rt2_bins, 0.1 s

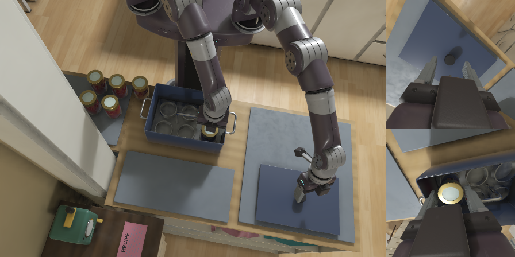R 441 124 98, 0 0 -100, 0 -100 0, 68. L 608 474 102, 24 13 -96, 46 -89 0, 65. Base. Camera 869 96 1080, -39 -3 -92, -18 98 4

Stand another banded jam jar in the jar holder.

0 128 121 143 128 128 125 70 128 128 128 128 128 128 78 128 128 128
